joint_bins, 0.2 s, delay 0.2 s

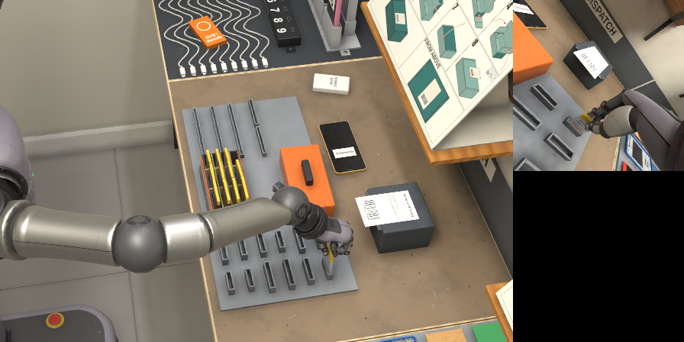R joints 107 32 53 65 94 41 -143, 681 -186 79, 0 0 -100, 100 0 0, 3, tips 12 29 105, 20 44 106, 5 45 106, -9 34 55. Torso joints 697. Base. Camera 309 -1100 1433, 15 64 -76, 98 -20 3

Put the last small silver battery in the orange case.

143 126 128 143 126 139 143 0 128 128 128 128 127 128 128 127 128 128 128 127 128 128 128 128
